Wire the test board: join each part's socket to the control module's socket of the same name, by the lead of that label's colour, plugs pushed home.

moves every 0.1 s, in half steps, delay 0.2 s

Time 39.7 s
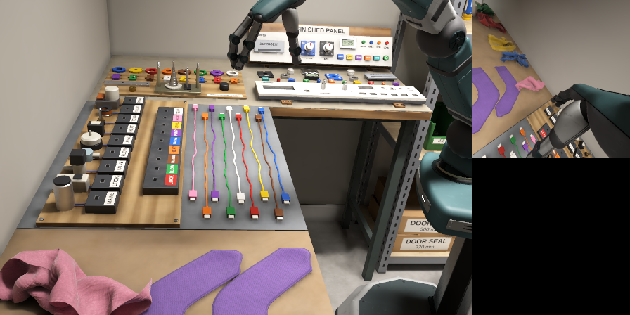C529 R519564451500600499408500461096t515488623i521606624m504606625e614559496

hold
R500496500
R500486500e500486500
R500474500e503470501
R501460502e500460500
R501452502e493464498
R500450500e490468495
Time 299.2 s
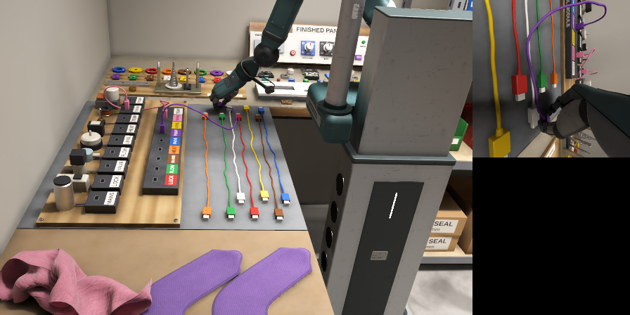C529 R498648599485579560410515458003t514536625i519565628m506543574e564519570

hold
R502502499t502507498i497487496
R502500499t503512496i498481494m500500497
R500498500t503517494i500477492
R500496500t502515495i501483495m500500497
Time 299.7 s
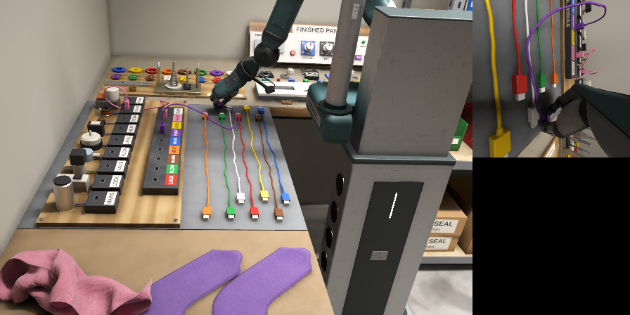C529 R498648598485579560410515458003t513536625i517564627m506543574e564519570

R500494500t501510497i502488497m500500497
R500494500t500510497m500500497
Rt500512497m500500497
Rm500500497
hold
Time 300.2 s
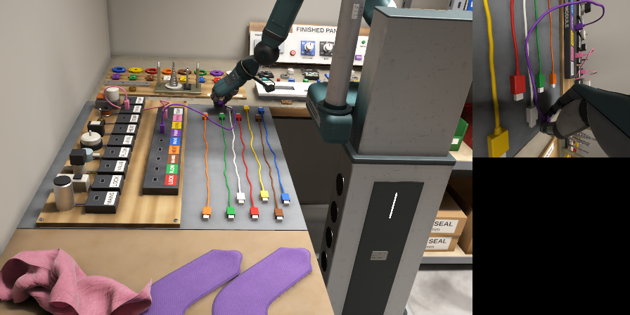C529 R498647598485579560410515458004t514534625i516563627m507543568e565519570

Rt500512496m500500497
hold
hold
R500494500
R500486500
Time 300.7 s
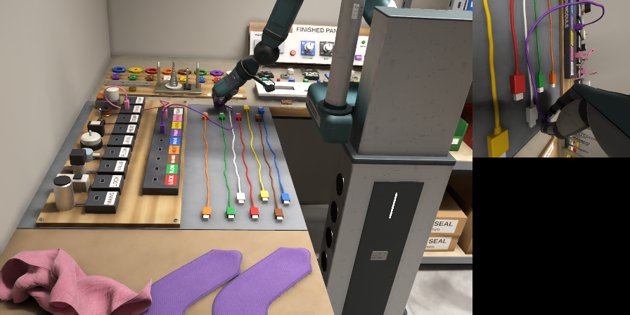C529 R498647598485579560410515458004t513535625i516563627m507544565e565519570

R500476500
R501466502
R505446513500504500500
R512430527500508500500
R519422546500512500500
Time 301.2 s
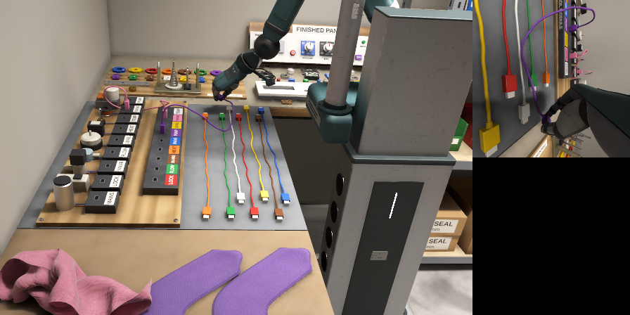C529 R498641599486579560410515458004t513535625i516563627m507544565e569516568

R525420561500516500500
R522430560500516500500t500512497i501486496m500501500
R518446549500512500500t500513496i501485495m500501499
R511470530t500512496i501486496
Rt501511497i501487497
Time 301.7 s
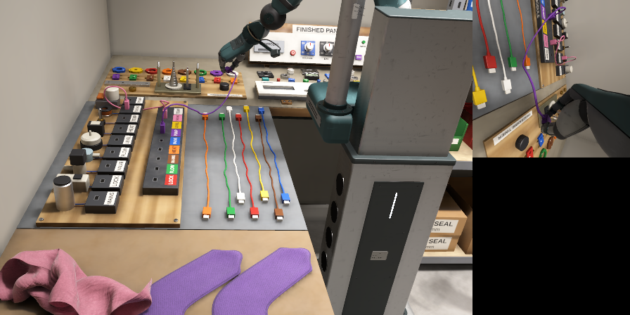C529 R504620612493579561406515470004t512535625i516563627m507544564e587507566

hold
Ri502487496
R503500501500500500500m500500501
hold
hold
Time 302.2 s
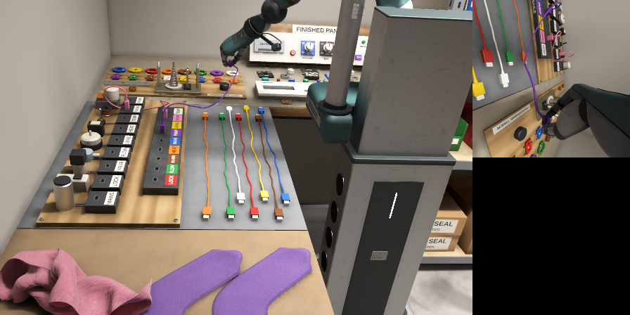C529 R504619614494579561406515471005t511534625i515562627m507544564e588507565

R503502501
hold
R500500500
hold
hold
hold
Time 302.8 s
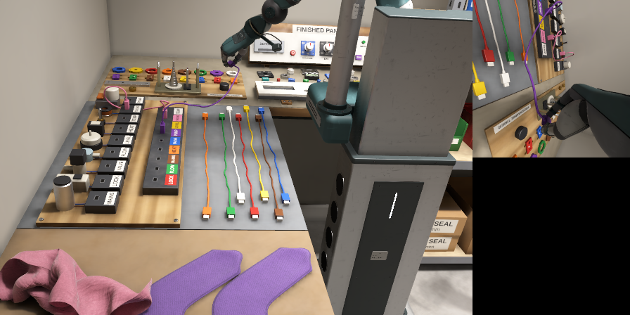C529 R505619614494579561405515471005t511534625i516562627m507544564e588507565

B497500500
B489500500
B477500500
B465500500
B455500500
B446500500
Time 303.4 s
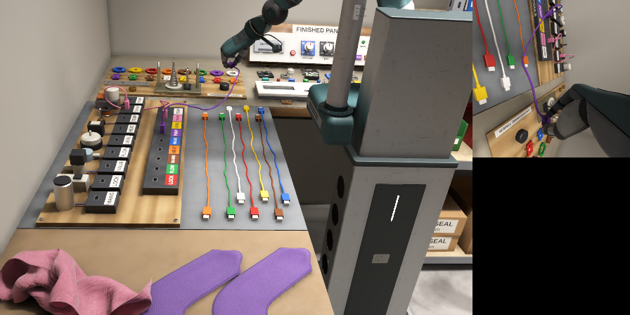C529 R505619610494579561405515471005t511534625i516562627m507544564e589507561

B440500500
B436500500
B435500500
B436500501
B439500501
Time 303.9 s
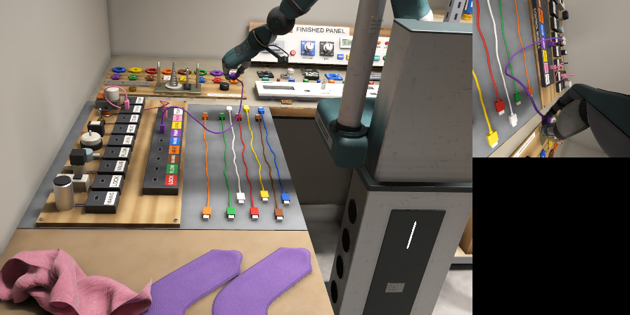C529 R507619576494579561405515471005t511534625i516562627m507544564e591507525

B444500500
B452500500
B462500500
B473500500
B485500500
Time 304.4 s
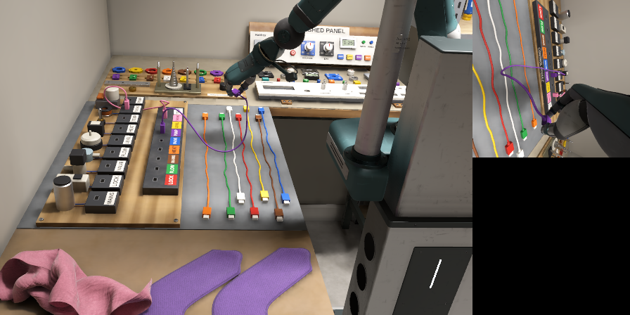C529 R509619546494579561406515471005t511534625i516562627m507544564e593507496

hold
hold
hold
hold
hold
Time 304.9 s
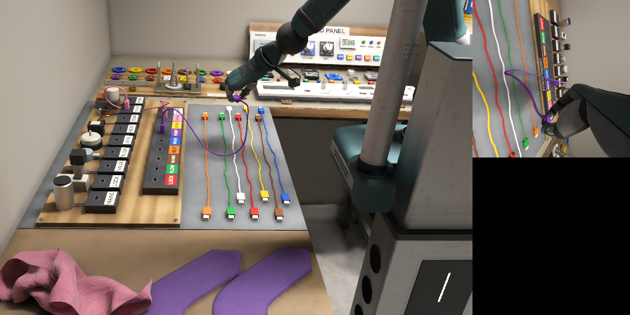C529 R509619541494579561406515471005t511534625i516562627m507544564e593507493

hold
hold
hold
R491512505493508505500
R480526514486518509500
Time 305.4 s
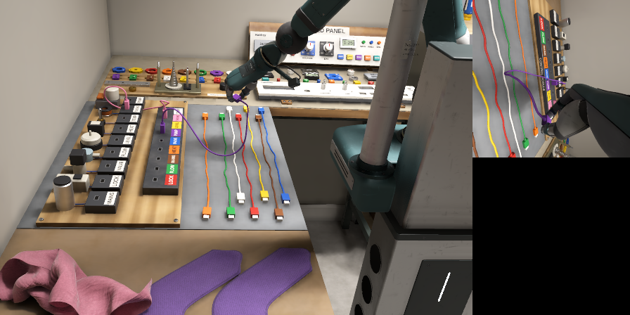C529 R509619541494579561406515471005t511534625i516562627m507544564e593507493

R467542525480528514500
R460552530475536518500
R457558533471540519500t502514496
R457558533471538519500t502515495i502487496m500500499
R462560535475534518500t502517495i502485496
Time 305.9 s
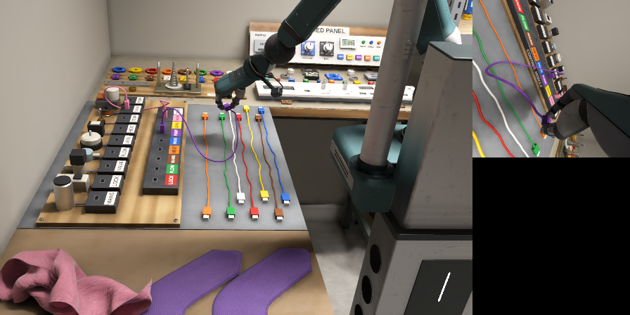C529 R501630547497589545400499496005t511534625i516562627m507544564e580514501

R471560536482528515500t502518494i502483495
R483554534489518510500t502518494i502481494
R492546531497510503500t503519494i503479493m500501499
R499532526501506502500t503516495i503482494
R499520522t502512497i502486496
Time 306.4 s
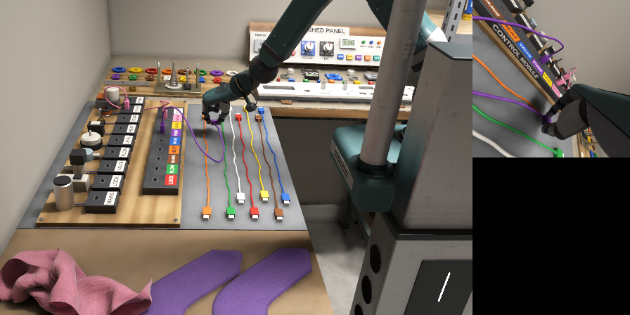C529 R494645555496595532402490518004t511535625i515563627m507544564e569523509

R500512517500502500500t502510497i501488496
R500506513500502500500t502512497m500499501
R501502508
R501502504
hold
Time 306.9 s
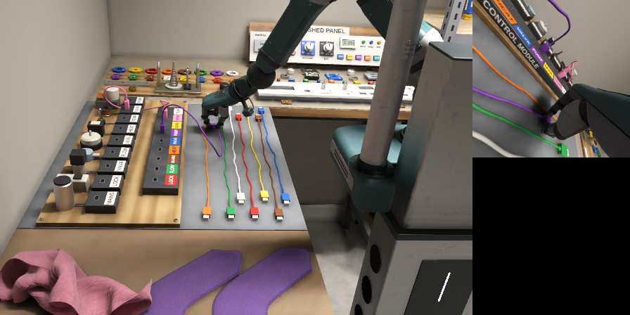C529 R494649559497594533403489521005t511534625i516562626m507545563e566528513

hold
R500500500t502510497i501491498
R500498500t500503499i500497499
Rt500499500i500501500
Rt500497500i500503500
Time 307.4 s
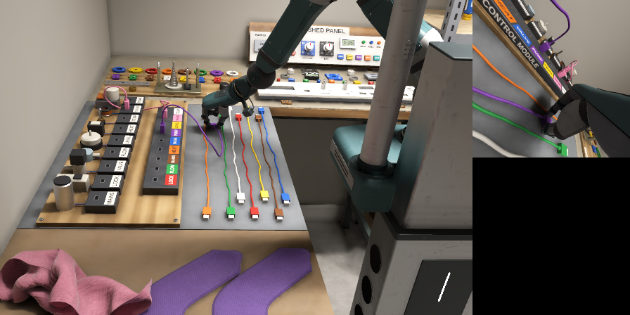C529 R494649560497594533403489521005t511534625i515563627m507544564e566528513

Rt500495500i500505500
R500498500t503490499i500508499m500500502
R500492500t504494499i500505499m500499507
R500484500t503498499i500500499m500498508
R502478499m499500507
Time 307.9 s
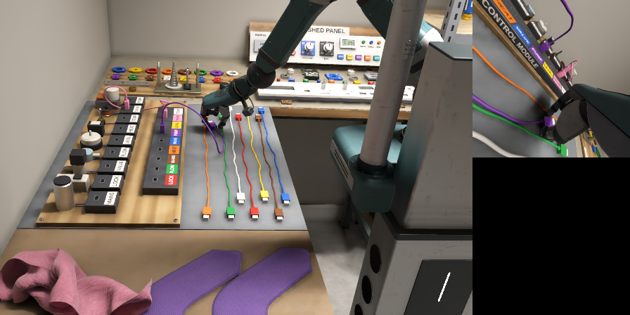C529 R493648560497594533403489521016t512526625i515569626m507544565e566528513

R502474499t501501500i500497500
R500466500t501501500
R500462500m500500501
R500474500
R501490502m500500501
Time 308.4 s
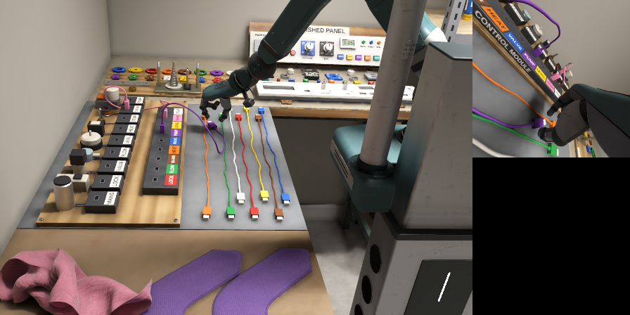C529 R494640560497594533403489521015t515526624i516568626m506544573e570523511

hold
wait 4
R499500498
hold
hold
hold
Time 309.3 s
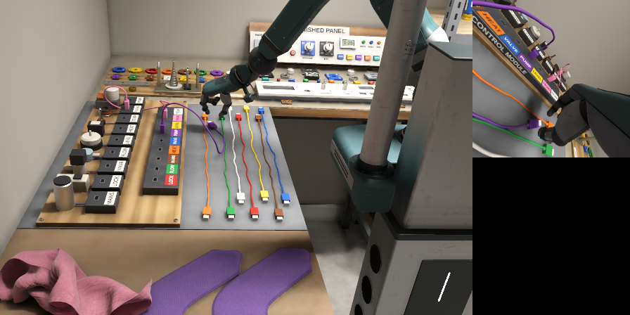C529 R494639560497594533403489521015t515526624i516567626m506543574e571522510

R499472498
R500446489502496499500
R503434450508484497500
R505440409513470495500
R506450383517462494500
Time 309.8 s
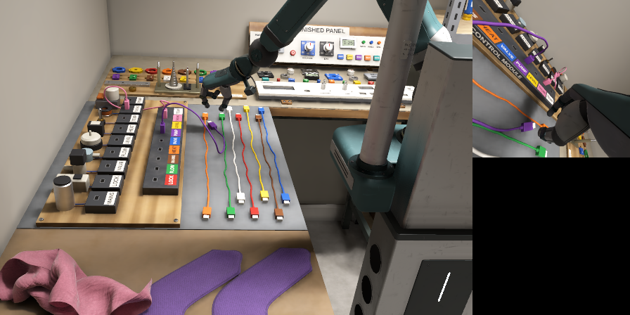C529 R494630555496594535402490516015t515526624i516567626m506544574e576517505

R507460374517460494500
R509464369518458496500
R509464369518456498500
R507466369518454498500
R508466371518454498500
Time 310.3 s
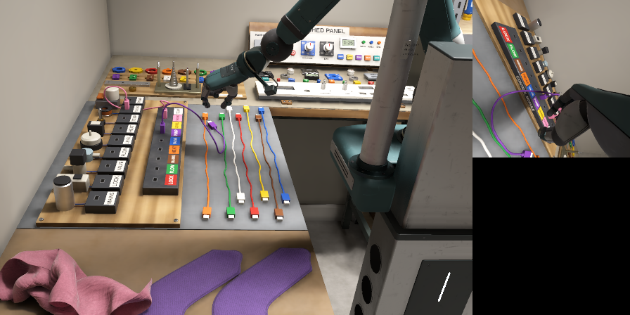C529 R495619527486588546402493481015t515526624i516567626m506544574e586509493

R506472389515460499500
R506478412510470498500
R502488448506482498500
R501496478
hold
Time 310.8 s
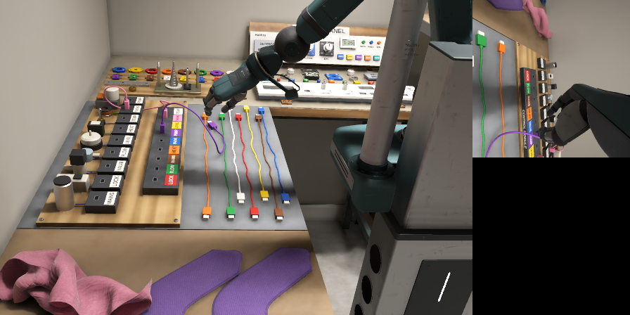C529 R497611500470581550414500449015t515526624i516567626m506544574e598505484

hold
hold
hold
B503500500
B512500500
B525500500
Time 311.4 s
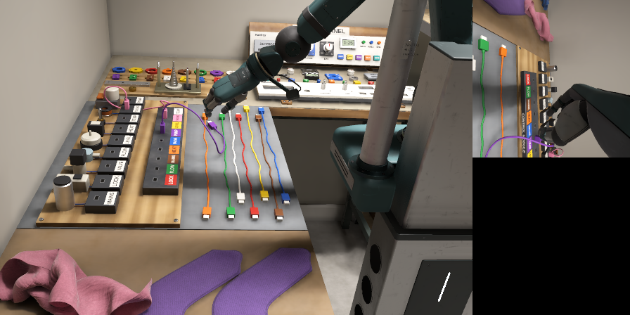C529 R497611499470581550415500448015t515526624i516567626m506544574e599505483

B538500499
B548500499
B556500499
B561500499
B564500499
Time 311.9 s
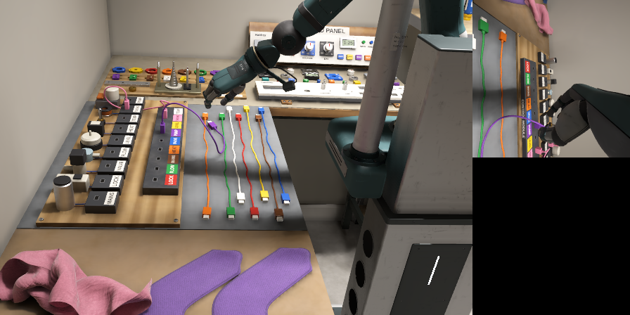C529 R496611514470581550414500448015t515526624i516567626m506544574e598505498

B562500499
B559500499
B551500499
B542500499
B531500500
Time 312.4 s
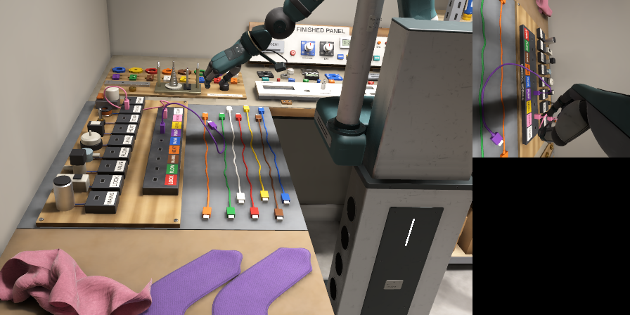C529 R494611547470581550414500448015t515526624i516567626m506544574e595505531

B518500500
hold
hold
hold
hold
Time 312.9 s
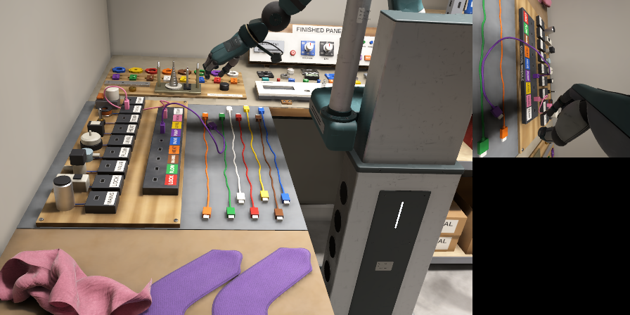C529 R493611562470581550414500449015t515526624i516567626m506544574e595505545

hold
hold
R499550498
R499600498
R499622498
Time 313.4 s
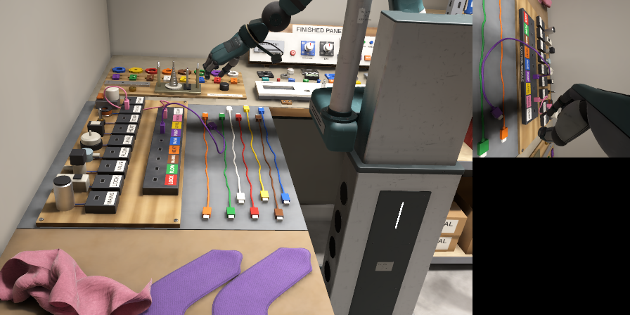C529 R493611561470581550414500449015t515526624i516567626m506544574e595505545

R501612497
R503568497501500502500
R501524497
R502502499
hold
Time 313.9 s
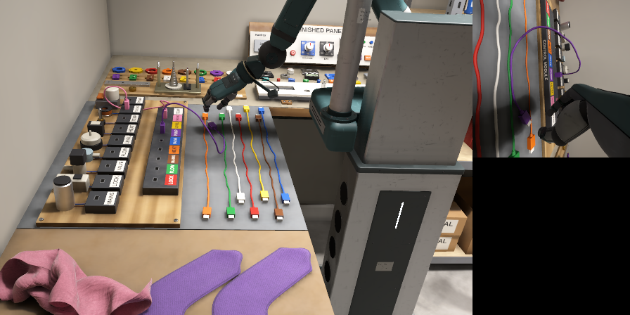C529 R493637561470581550414500448015t515526624i516567626m506544574e572513548

R500502500
R501510497500498500500
R504522494
R506532493500498500500
R504538494503498501500
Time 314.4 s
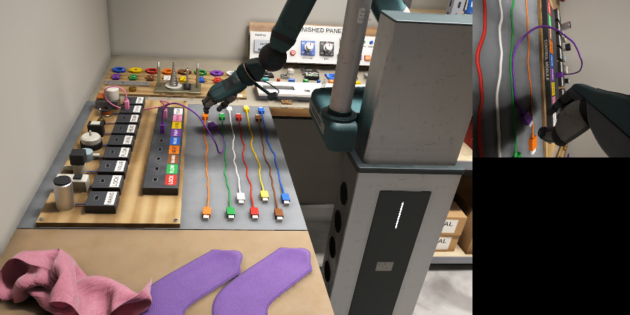C529 R493639561469581550415500448015t515526624i516567626m506544574e570515548

R502534495
R503526497500498500500
R501520497500500500500
R500516500
R500512500
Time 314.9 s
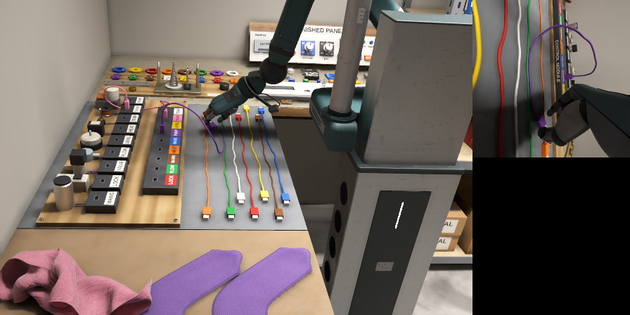C529 R494647560468580550415500447015t515526624i516567626m506544574e562520548

R500508500
hold
hold
hold
Rt500504500i500494500
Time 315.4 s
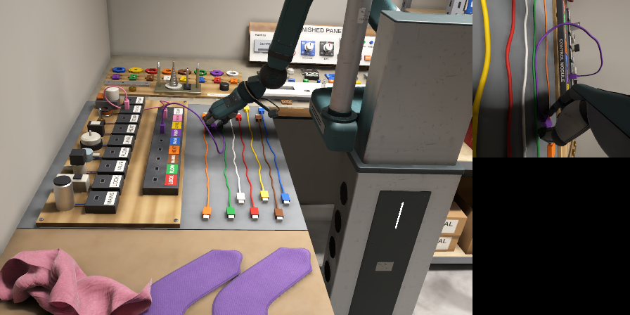C529 R494649560468580550415500447014t515526624i516567626m506544574e560521548

hold
Rt500504500i500494499
Rt500504500i500493499
Ri500495500
Rt500501500i500498500
Rt501507498i501494498m500500498
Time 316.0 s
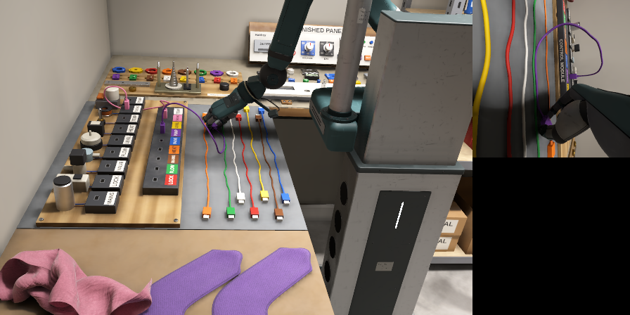C529 R494649560468580550415500447007t515530624i515561626m506544574e560521548

Rt501513496i502489495m500500497
Rt501514496i502488495m500500497
Rt501515496i502486495m500500497
Rm500500497
Rt501510497i501491497m500500497
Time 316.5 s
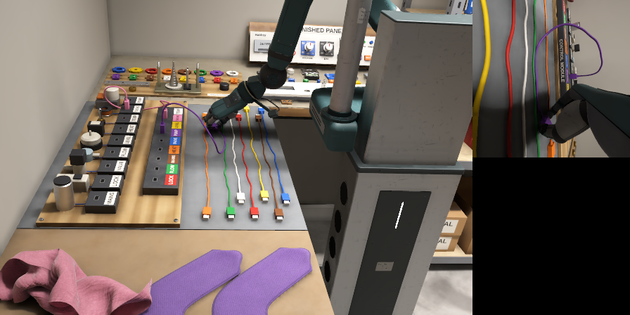C529 R494649560468580550415500447005t515532624i516559625m506544571e560521548

Rt501506498i501494498m500500497
R500498500m500500497
R500492500m500500497
R500480500m500500497
R500466500
R496450512500502500500
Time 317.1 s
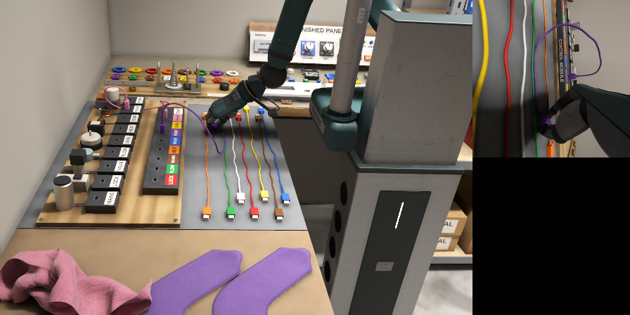C529 R494648560468580550415500447006t515531624i516560625m506544566e561521548

R488438532500508500500
R478432555500512500500
R469434573500516500500
R465438583500516500500i501493498
R463440586500516500500t501509498i501492498m500501499
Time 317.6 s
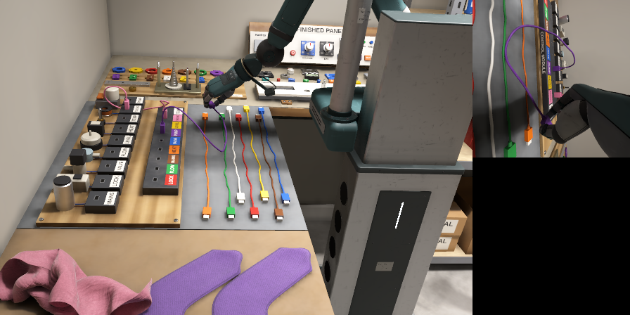C529 R490633568471580552412500452006t515531624i516560625m506544564e572513549

R470444579500516500500t501510497i501490497
R475454567500512500500t502512497i502489497
R483470547502508499500t501513497i502487496m500500499
R493488522t501514496i502486495
Rt501512497i502488496
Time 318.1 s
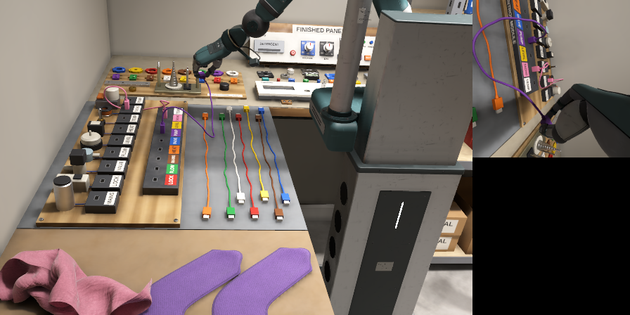C529 R482619588479581555407500464006t515532624i516560625m506545563e578511554

R503500501501500502500t501507498i501492498
Rt501506498i501494498
Rm500500501
hold
B496500500
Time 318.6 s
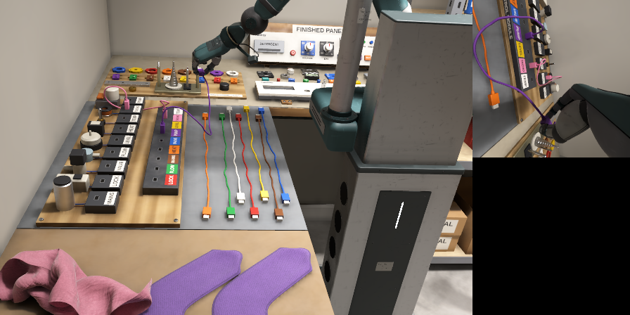C529 R482619589479580556406500465006t515531624i516560625m506545563e578511554

B486500500
B471500500
B457500501
B447500501
B442500501
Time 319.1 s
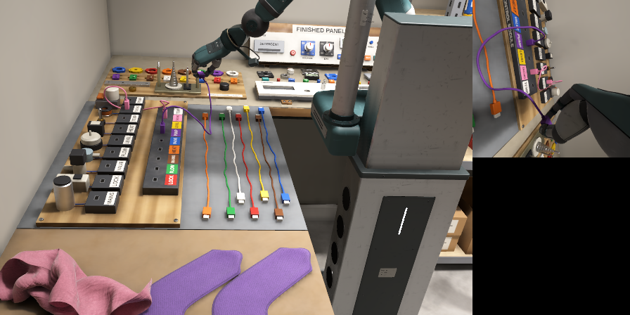C529 R482619578479580556406500465006t515531624i516560625m506545564e578511543

B443500501
B449500501
B457500501
B469500501
B485500500
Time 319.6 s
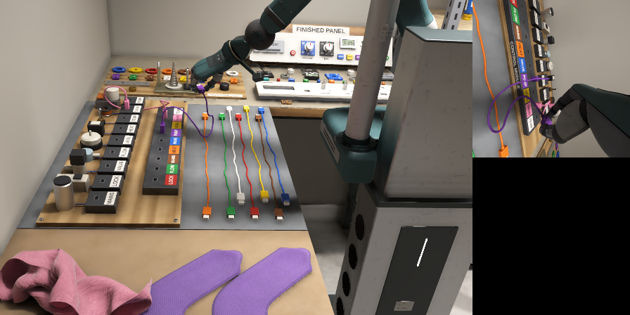C529 R484619551479580556407500464006t515531624i516560625m506545564e580511519

hold
hold
hold
hold
hold
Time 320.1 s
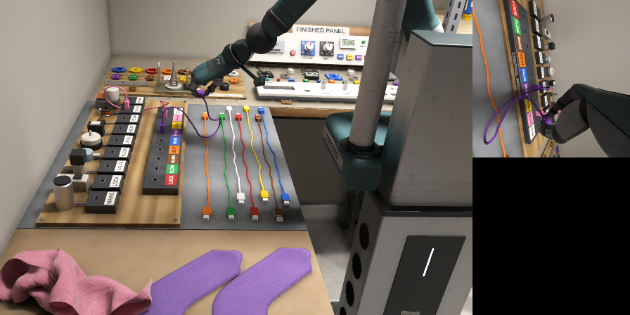C529 R484619545479580556407500464006t515531624i516560625m506545564e580511511

hold
R513500519500504500500
R529500538500510500500
R548500561500516500500
R559498579500520500500
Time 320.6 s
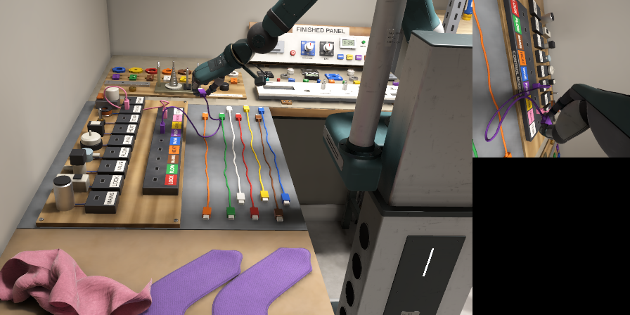C529 R487619549481580556405500467006t515531624i516560625m506545564e582511512

R564498587500522500500i501493498
R567500590500524500500t502509498i501491498
R567500590500524500500t502510498i502490497
R565498591502524499500t502512497i502489496m500500499
R568500592502524499500t501513496i502487495
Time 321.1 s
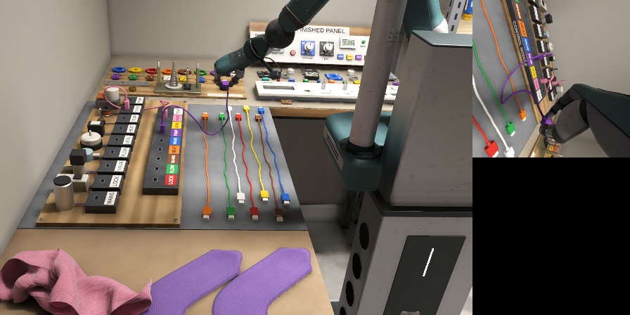C529 R504619570492581559401499487006t515532624i516560626m506545564e588509516

R567500588500524500500t502514496i502486495
R558500577500520500500
R546498562502516499500
R528498536
R512500515t501512496i502489496
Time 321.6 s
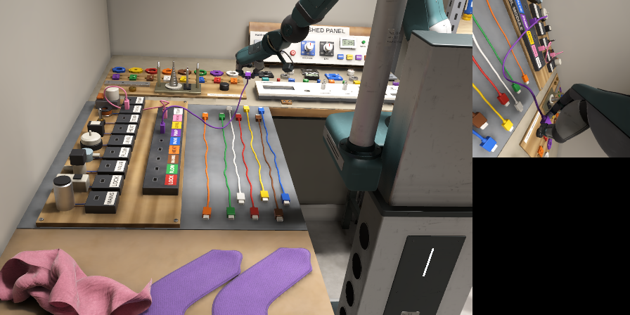C529 R518619589502581559400499505006t516532624i516559625m506545563e591509520

Rt501508498i501493498
Rt500506498i500494498
Rm500500501
hold
hold
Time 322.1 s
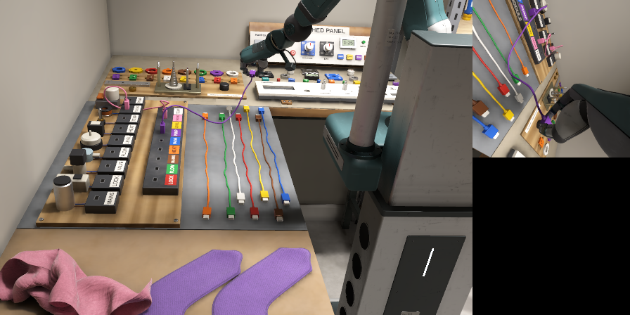C529 R521619593504580560400500507006t516531624i516560625m506545563e591509522

hold
hold
hold
hold
hold
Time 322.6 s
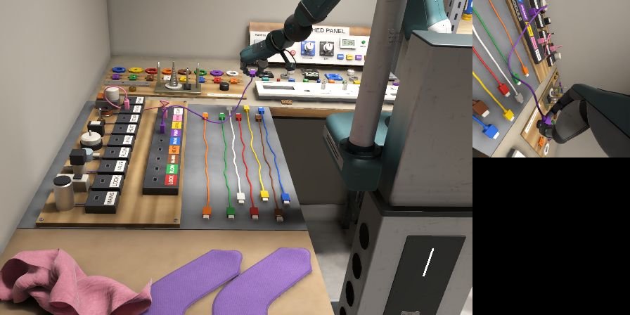C529 R521619593504580560400500507006t515531624i516560625m506545563e591509522

B496500500
B486500500
B471500500
R500496496500500500500 B457500501
R500496496 B447500501
B443500501
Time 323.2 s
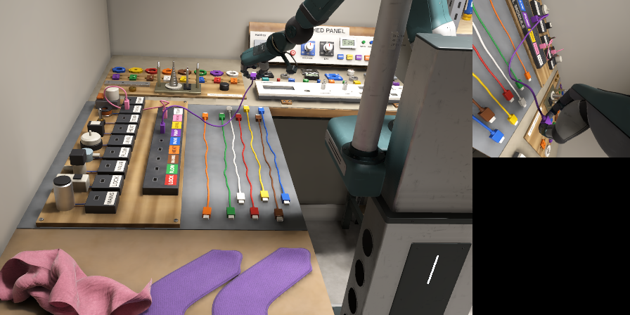C529 R521619582504580560400500508006t515531624i516560625m506545563e592509511

B443500501
B448500501
B457500500
B469500500
B484500500
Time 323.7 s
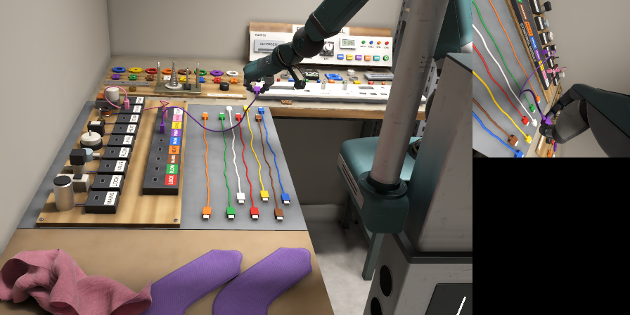C529 R523618555504580560400500507006t515531624i516560625m506545563e594509487

B496500505
B501500517
B501500533
R498498494 B501500547
B500500559
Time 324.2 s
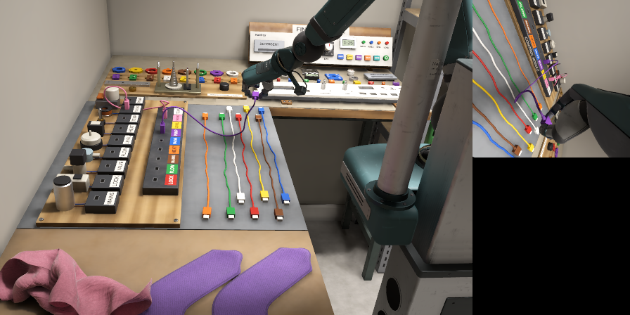C529 R518619544501580560400500502006t515531624i516560625m506545563e592509477

B500500567
R499500498 B500500572
B500500572
B500500570
B500500564
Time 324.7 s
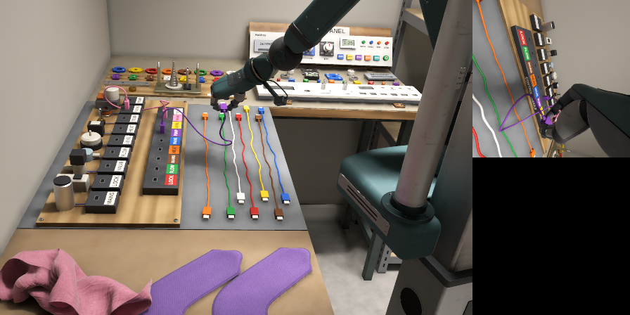C529 R496619516486580558403500478006t515531624i516560625m506545563e584509470

B500500554
R501500502 B500500542
B500500527
B500500512
R501500502
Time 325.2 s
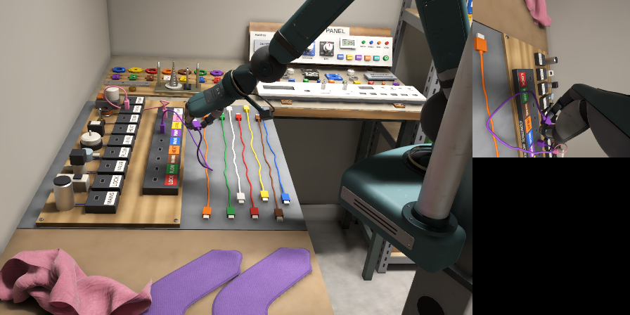C529 R485619493476580555408500461006t515531624i516560625m506545563e580509463

hold
hold
hold
R500498523494510502500
R502498551489520506500
